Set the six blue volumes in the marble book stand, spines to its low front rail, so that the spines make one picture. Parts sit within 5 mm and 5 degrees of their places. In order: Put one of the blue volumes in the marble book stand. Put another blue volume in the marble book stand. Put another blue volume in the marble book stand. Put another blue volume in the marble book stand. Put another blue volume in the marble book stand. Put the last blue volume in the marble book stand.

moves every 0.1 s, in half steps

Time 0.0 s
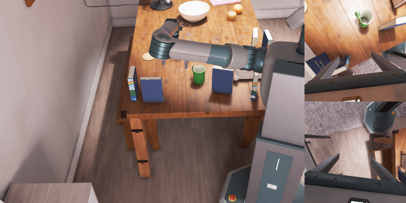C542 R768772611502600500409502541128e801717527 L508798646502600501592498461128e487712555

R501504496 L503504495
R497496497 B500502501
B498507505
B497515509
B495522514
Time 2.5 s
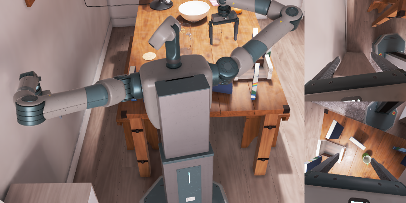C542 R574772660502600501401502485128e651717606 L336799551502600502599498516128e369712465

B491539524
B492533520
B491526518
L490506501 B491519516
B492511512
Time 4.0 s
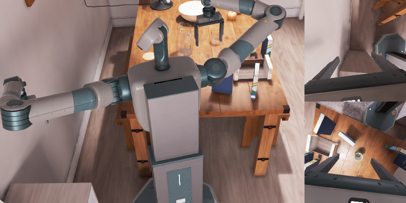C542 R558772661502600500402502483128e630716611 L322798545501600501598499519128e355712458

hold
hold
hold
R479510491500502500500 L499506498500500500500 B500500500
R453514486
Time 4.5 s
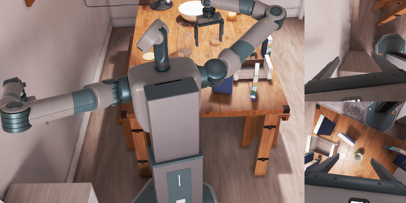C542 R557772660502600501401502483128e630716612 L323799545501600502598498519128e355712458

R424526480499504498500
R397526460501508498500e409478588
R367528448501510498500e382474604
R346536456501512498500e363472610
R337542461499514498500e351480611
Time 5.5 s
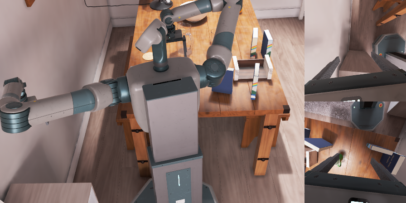C542 R503787646508600500400508500128e585704640 L323798543501600502598499520128e356712457

R337544453499516498500e321526559
R342550455499516498500e327538549
R356566460500514500500e343554540
R378580464500512500500e368566533
R415580472e408572528
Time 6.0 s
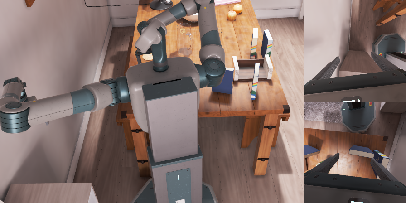C542 R475799639510600499401510510128e551706648 L323798543501600502598499520128e355712457

R449568483
R474546491501502502500
hold
hold
hold
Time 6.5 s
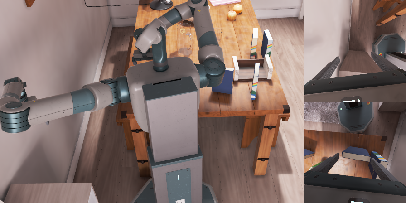C542 R471806638509600499401509511128e544711649 L323798543501600502598499520128e356712457

hold
hold
R492496494
R490494493
hold
R492496492
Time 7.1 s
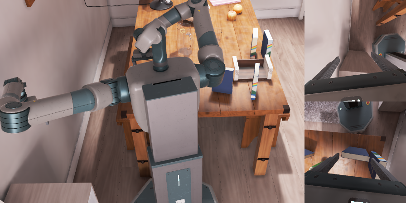C542 R470805638509600499401509511128e543710649 L323798543501600502598499520128e356712457

hold
hold
hold
R496508495
R496514495
R498522494
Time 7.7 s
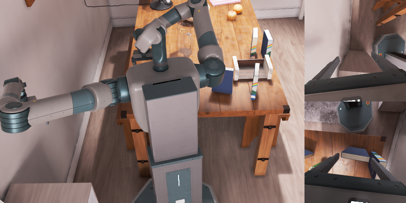C542 R470806637509600499401509511128e543711649 L323798543501600502598499520128e356712457

R501526496
R503530495
R503532495501502502500
R500538494502502506500
R496542495503500510500
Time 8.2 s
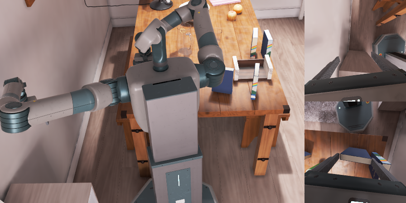C542 R471812637507600499401507511128e543715651 L323798543501600502598499520128e356712457

R495542495502500514500
R493538496502500514500
R495528495
R496516495502500506482
hold
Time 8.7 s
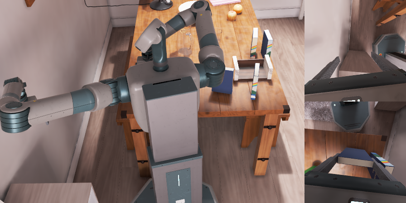C542 R471818637500600500401500511125e547720652 L323798543501600502598499520128e356712457

hold
R495504495
R495500495
R495482495
R495456495e516492498
R496412495e522464490
R496376493
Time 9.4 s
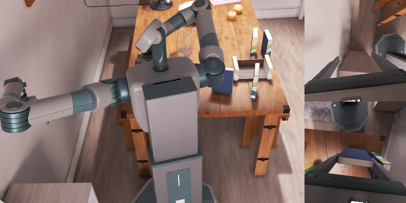C542 R471813638500600500401500511125e548716651 L323798543501600502598499519128e356712457

R498346494
R503336495
R519332501500506500500e551438473
R539340506500514500500e567444471
R573360515500520500500e594460471
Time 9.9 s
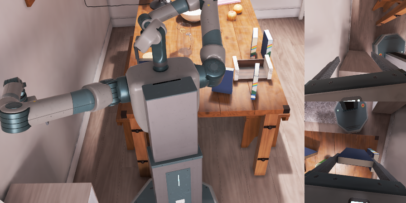C542 R474782638500600500401500514125e556698644 L323798543501600502598499520128e356712457

R602384521501526502500e618482471
R629420530501530502500e638506473
R647452533500534500500e646528473
R656478537499536498500e646544473
R658490538501540498500e641552468
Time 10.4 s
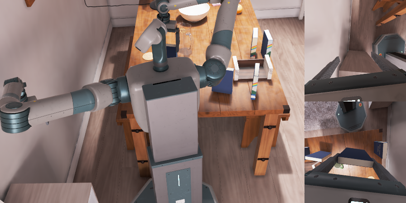C542 R496767644499600500405499531125e584693634 L323798543501600502598499520128e356712456

R660496538501542498500e635558464
R662498537502544499500e628564460
R663498539500544500500e618566456
R665500539500546500500e607568453
R663500539499548498500e593564453
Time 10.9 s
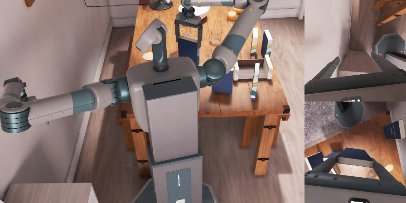C542 R531766653499600500420499559125e614702621 L323798543501600502598499520128e356712456

R663498539499548498500e581562454
R663498539499548498500e567558458
R665498539499548498500e557556461
R665498540499550498500e546552466
R667498538499550498500e536546473
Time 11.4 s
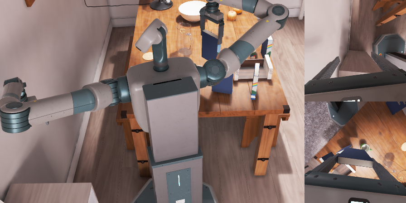C542 R561766661500600500440500580125e633714605 L323798543501600502598499520128e356712457

R667498540499548498500e526538480
R667498538501546498500e517528487
R667498538499546498500
R667498538499544498500
R665498539500542500500
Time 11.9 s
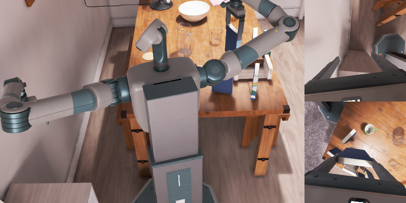C542 R597766670499600500472500596125e643724594 L323798543501600502598499520128e356712457

R667498538501540498500
R667498538501538498500
R664496537499536498500e469478550
R659496534499530498500e462468563
R648496531499526498500
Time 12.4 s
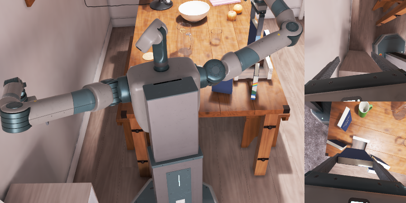C542 R626766678498600500495500600125e645727591 L323798543501600502598499520128e355712457

R621494522499520496500
R589496514499514496500
R554496506
hold
hold
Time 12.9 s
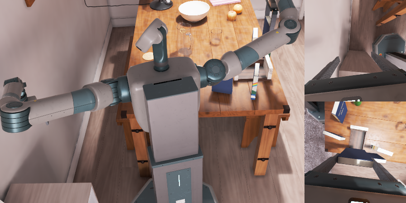C542 R647766683499600499506501600125e643725593 L323798543501600502598499520128e355712457

hold
R496494493500500500500
hold
R496496493
R498508492
R498524494
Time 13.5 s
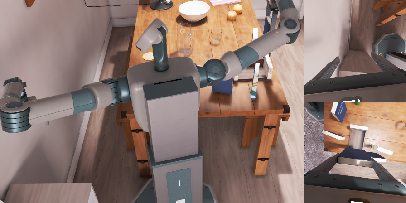C542 R648766683499600500507500600125e644726593 L323798543501600502598499520128e355712457

R498556494
R498582494
R500606492
R500616492
R502614491
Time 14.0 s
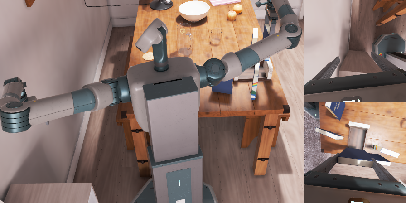C542 R648783683500600500506500600125e646732591 L323798543501600502598499520128e355712457

R502606491e470510564
R502594493499502498500e468502569
R503586495e466500570
R503574495e464498577
R503566495
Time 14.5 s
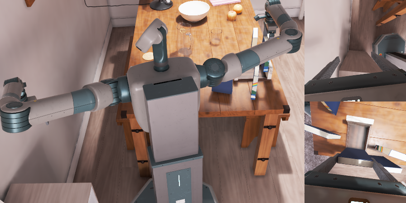C542 R649803684501600500507500600125e647737589 L323798543501600502598499520128e355712457

R502554493
R502544493
R500534492498500499500
R499526490
R499516490
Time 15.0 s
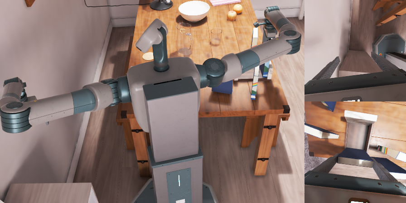C542 R649813684500600500507500600125e647739590 L323798543501600502598499520128e355712457

R499508490500500500500
hold
R500498492
hold
hold
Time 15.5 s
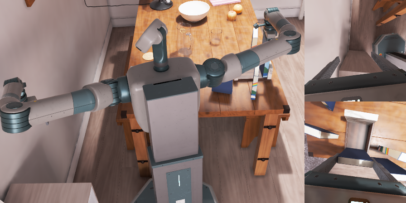C542 R649815684500600500507500600125e647740590 L323798543501600502598499520128e355712457

R500500492500500500510
hold
R500492492
R500478492
R498458492
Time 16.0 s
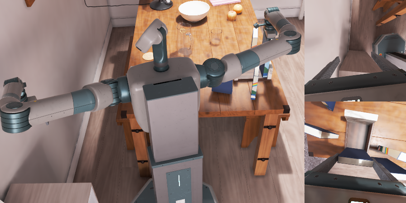C542 R649814684500600500507500600128e647740590 L323798543501600502598499520128e355712457

R498438492
R497428490
R498428492
R483438490
R455448488
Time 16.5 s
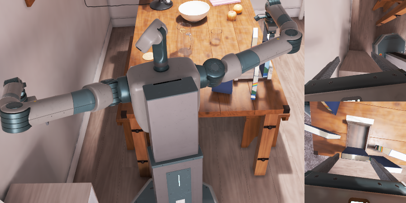C542 R648801684500600500507500600128e647737589 L323798543501600502598499520128e355712457

R417462484e465466566
R379478478e465468568
R354490475e463466569
R340496472496500501500
R334500470
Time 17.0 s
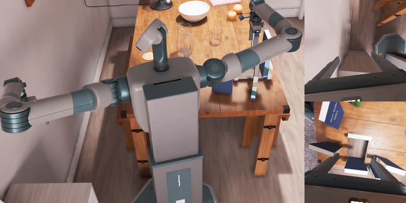C542 R627797681501600500507500600128e646735590 L323798543501600502598499520128e355712457

R331502469
R329504469
R329504469497500503500e433458608
R327502470e424454615
R330502471497500503500e415452620
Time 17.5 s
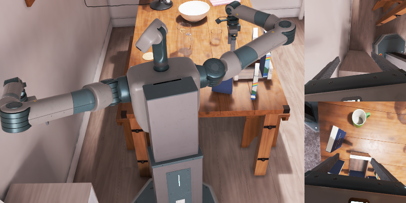C542 R590798677501600499507501600128e642730599 L323798543501600502598499520128e355712457

R330502471495500504500
R329504469
R327502470
R327502470496502501500e378464628
R326502472e368466627
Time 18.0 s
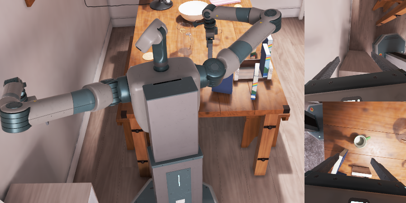C542 R557798672501600497508503600128e629723615 L323798543501600502598499520128e355712457

R326504472e363468620
R328504472497500503500e354480616
R327502470e350488609
R328502472497500503500e344492602
R326502472e337496594
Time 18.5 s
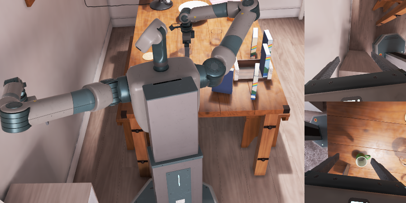C542 R527799668501600495508505600128e606715633 L323798543501600502598499520128e355712457

R326502472e333504587
R328502472499500502500e331512577
R328502472497500503500e330516567
R328504472
R328502472
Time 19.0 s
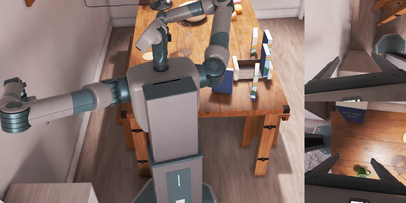C542 R490799663500600493508507599128e576711646 L323798543501600502598499520128e356712457

R328502472
R328502472499502502500
R330504471e326540518
R334506470
R340514472
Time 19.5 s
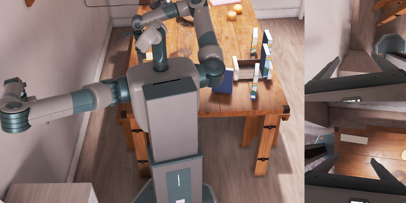C542 R457800659500600492509508599128e543711649 L323798543501600502598499520128e356712457

R366524476
R406534483
R443532489501500502500
hold
hold
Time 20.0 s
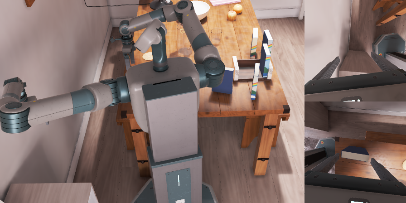C542 R442805657499600491509509599128e526716649 L323798543501600502598499520128e356712457

R495504497
hold
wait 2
R498506494
R498514492
R497520490
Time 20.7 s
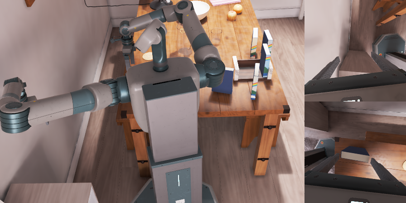C542 R442806657499600491509509599128e526717649 L323798543501600502598499520128e356712457

R497526490
R497528488
R497532488501500498500
R496536493506500498500
R496542495510500499500
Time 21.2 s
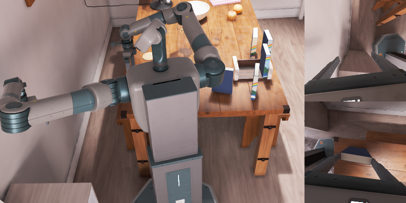C542 R442812655500600492509508599128e524720649 L323798543501600502598499520128e356712457

R497542497514500498500
R497538497514500498500
R498526499
R498516499506500500482
hold
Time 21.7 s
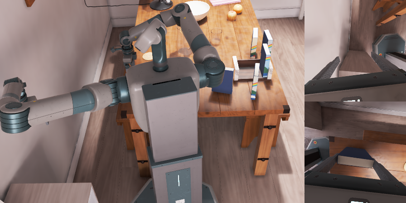C542 R442818656500600499509501600125e522721649 L323798543501600502598499520128e356712457

hold
R497504497
R497500497
R497482497
R497456497e496502499
R497412497502500499500
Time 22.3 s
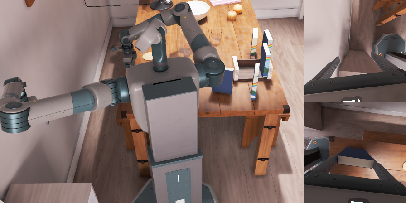C542 R442815656500600499509501600125e523719649 L323798544501600502598499519128e356712457

R496374495
R496346495
R496334495
R503330495500506500500
R512332497500512500500
